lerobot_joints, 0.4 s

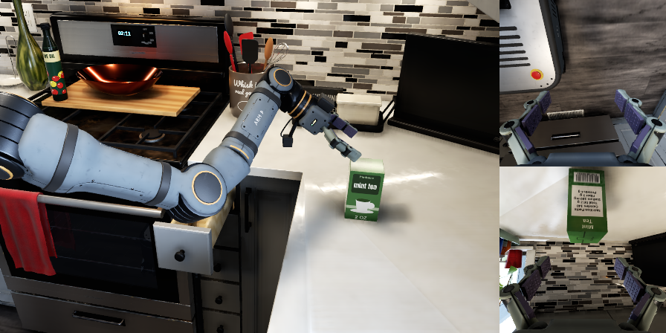R joints 35 47 73 -11 -89 63, 523 -709 1094, 7 -82 -57, 100 7 2, 106. L joints -20 5 41 0 -15 0, 108 279 449, 10 8 -99, 2 100 8, 106. Torso joints 752. Camera -395 -664 1527, 86 19 -48, 21 -98 0
{"right_j1.pos": 34.8, "right_j2.pos": 46.7, "right_j3.pos": 73.1, "right_j4.pos": -10.9, "right_j5.pos": -88.9, "right_j6.pos": 62.8, "right_grip.pos": 100, "left_j1.pos": -20.2, "left_j2.pos": 4.7, "left_j3.pos": 41.4, "left_j4.pos": 0.0, "left_j5.pos": -15.4, "left_j6.pos": 0.3, "left_grip.pos": 100, "t1.pos": 752.5}

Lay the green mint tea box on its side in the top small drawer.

{"right_j1.pos": 36.8, "right_j2.pos": 36.6, "right_j3.pos": 67.3, "right_j4.pos": -31.2, "right_j5.pos": -87.5, "right_j6.pos": 69.1, "right_grip.pos": 100, "left_j1.pos": -20.2, "left_j2.pos": 4.7, "left_j3.pos": 41.3, "left_j4.pos": 0.0, "left_j5.pos": -15.4, "left_j6.pos": 0.3, "left_grip.pos": 100, "t1.pos": 752.5}
